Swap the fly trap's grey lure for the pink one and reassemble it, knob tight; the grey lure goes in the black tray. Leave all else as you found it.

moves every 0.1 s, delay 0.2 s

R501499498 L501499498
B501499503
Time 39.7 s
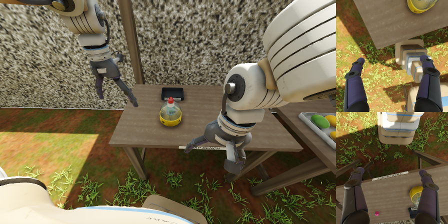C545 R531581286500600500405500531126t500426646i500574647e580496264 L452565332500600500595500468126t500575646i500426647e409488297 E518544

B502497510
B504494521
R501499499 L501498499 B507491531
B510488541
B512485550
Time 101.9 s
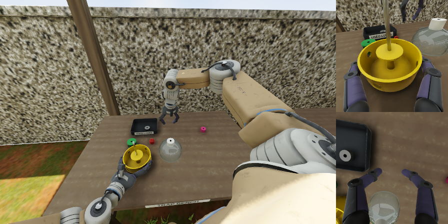C536 R504616387496598521598500519046t500468646i500531647e551531345 L462627328523529593597500476126t500567647i500425646e413563245 E459535

R555497498
R555498498
R556499498
R553500498
R550502498
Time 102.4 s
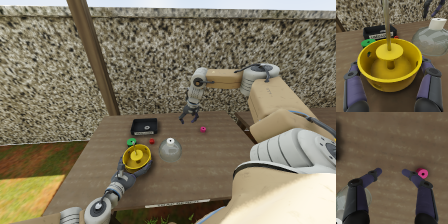C536 R534615386496598521598501519046t500468646i500531647e578533341 L461627328523529593597500476126t500567647i500425646e412563245 E459535

R544505498
R529507498
R514507498
R505504499
hold
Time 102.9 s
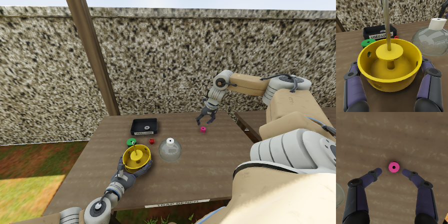C536 R557618386495598520598501519046t500468646i500531647e594540332 L461627328523529593597500476126t500567647i500425646e412563245 E459535

hold
R500498498
hold
R499503499
R497508499
R498516499
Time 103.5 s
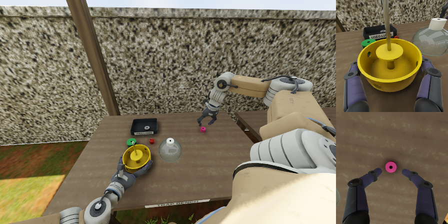C536 R559620386496598520598500519046t500468646i500531647e595540332 L461627328523529593597500476126t500567647i500425646e412563245 E459535

R499522499
R500520499
R500513498
R500505498
hold
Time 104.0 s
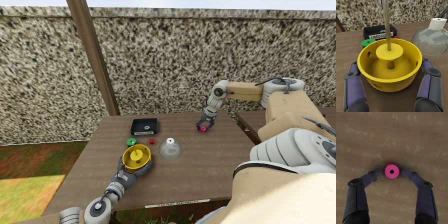C536 R558630386496598520598500519046t500468646i500531647e593542333 L461627328523529593597500476126t500567647i500425646e412563245 E459535

hold
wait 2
R499498499
R498497500
hold
hold
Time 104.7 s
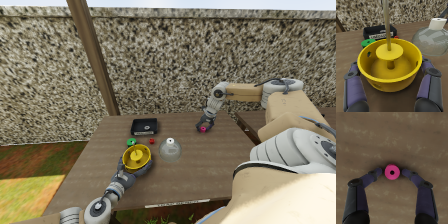C536 R558631386496598520598500519046t500468646i500531647e593542333 L461627328523529593597500476126t500567647i500425646e412563245 E459535

R500498499
hold
Rt500505500i500495500
hold
Rt500505500i500495500
Rt500505500i500495500
Rt500505500i500495500
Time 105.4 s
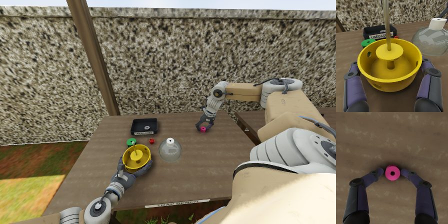C536 R557631387496598520598500519038t500473646i500527647e592542334 L461627328523529593597500476126t500567647i500425646e412563245 E459535

Rt500505500i500495500
Rt500505500i500495500
Rt500503499i500495498
Rt500506497i500489496
Rt500510496i500483494
R500497498t500511496
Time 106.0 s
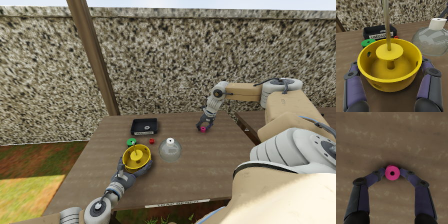C536 R557631387496598520598500519029t500478646i500523647e592542334 L461627328523529593597500476126t500567647i500425646e412563245 E459535

R499492498
R497485497
R488478492
R477473485
R466472479
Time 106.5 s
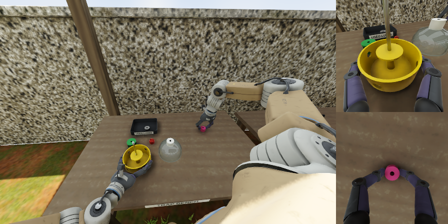C536 R557628386496598520598500519027t500478645i500522646e593542333 L461627328523529593597500476126t500567647i500425646e412563245 E459535

R459473475
R456474473
R454476471e472481513
R453477471e466472512
R454478472e463467509
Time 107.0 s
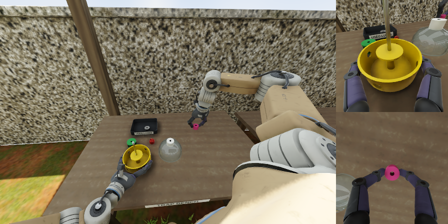C536 R539615376496598521598500519027t500478645i500522646e587536337 L461627328523529593597500476126t500567647i500425646e412563245 E459535

R453478471e458466506
R453479471e456468503
R454480472e455470499
R454481472e453474496
R453481471
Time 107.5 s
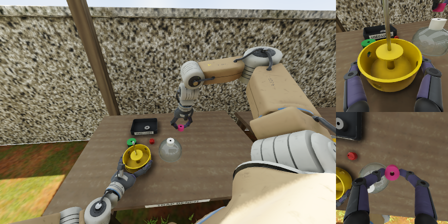C536 R514603362496598521598500519027t500478645i500522646e566520341 L461627328523529593597500476126t500567647i500425646e412562245 E459535

R453482471
R453483471e453480485
R453484471e453480480
R453484471
R454486472
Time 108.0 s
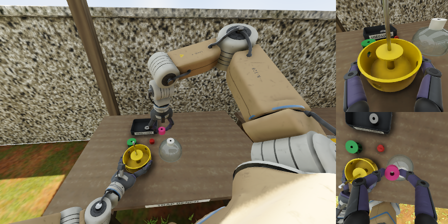C536 R489595347497598521598500519027t500478645i500522646e541507336 L462627328523529593597500476126t500567647i500425646e413563245 E459535

R457489474
R461492476
R474498483
R486502490
R495503496
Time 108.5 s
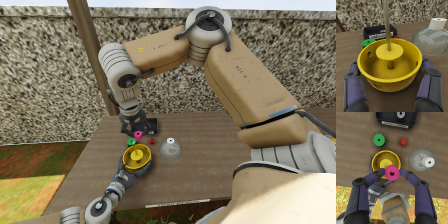C535 R465588334497598520598499519027t500478645i500522646e519503325 L462627328523529593597500476126t500567647i500425646e413562245 E459535

R499502498
hold
hold
hold
hold
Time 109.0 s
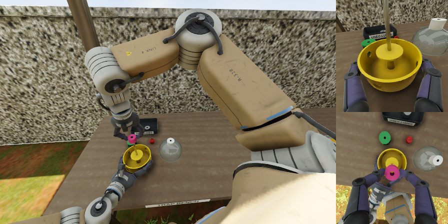C535 R461590331496598520598500519027t500478645i500522646e515504323 L462627328523529593597500476126t500567647i500425646e413562245 E459535

hold
R501499499
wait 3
R501500499
R501501499
R501502499
R500503499
R500503499
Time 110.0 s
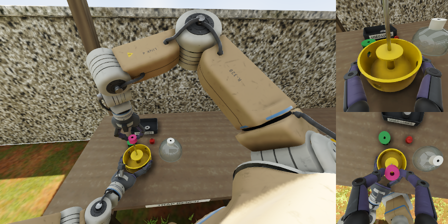C535 R461591331496598520598500519027t500478645i500522646e515505324 L462627328523529593597500476126t500567647i500425646e413562245 E459535

R500502499
R501502499
R501503499
R501502498
hold
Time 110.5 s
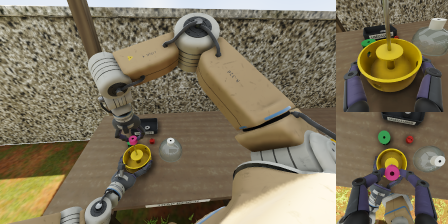C535 R461593332496598520598500519027t500478645i500522646e514506324 L462627328523529593597500476126t500567647i500425646e413562245 E459535

hold
hold
R500504499
R500510499
R500518499
R501525499
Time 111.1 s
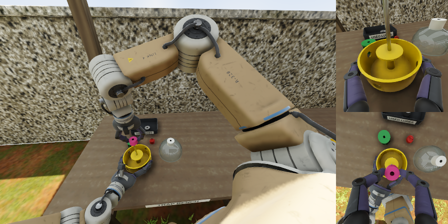C535 R461594331496598520598500519027t500478645i500522646e514507325 L462627328523529593597500476126t500567647i500425646e413562246 E459535

R501529499
R501529499
R500526498
R500521498
R501513499e495507500
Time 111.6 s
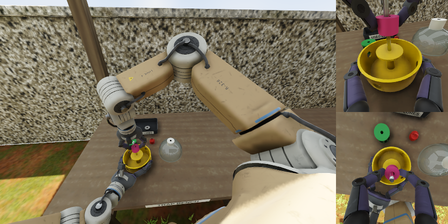C535 R462608332496598520598500519027t500478645i500522646e511515328 L462627328523529593597500476126t500567647i500425646e413562245 E459535

R501507499
hold
hold
R500499499
hold
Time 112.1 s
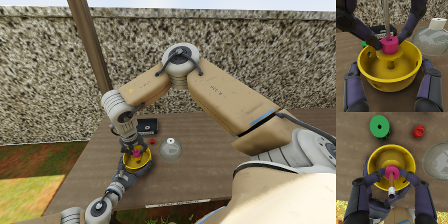C535 R462616332496598520598500519027t500478645i500522646e509519328 L462627328523529593597500476126t500567647i500425646e413563245 E459535

Rt500508498i500488497
R500497499t500503499i500496499
Rt500499500i500501500
R501497499t500497500i500503500
R501496499t500495500i500505500
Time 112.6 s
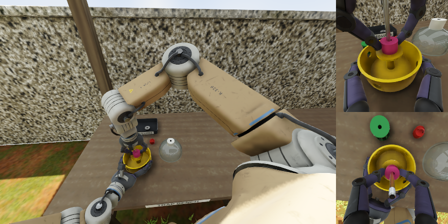C535 R461616332496598520598500519028t500478646i500523647e509519328 L462627328523529593597500476126t500567647i500425646e413563245 E459535

R500492499t500482500i500517500
R499489501t500485500i500515500
R493487511i500511500
R486485524
R480491536
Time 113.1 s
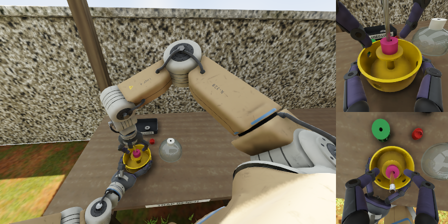C535 R461613333496598520598500519059t500461646i500537647e510518328 L462627328523529593597500476126t500567647i500425646e413563245 E459535

R476497542501499500500
R477504540
R480509534e477531490
R488511520e483531494
R496510508
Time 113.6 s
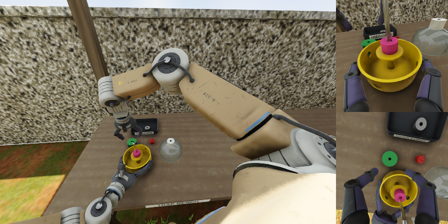C536 R450611353497598520598499519062t500460646i500539647e503522324 L462627328523529593597500476126t500567647i500425646e413563245 E459535

R500506502
hold
hold
hold
hold
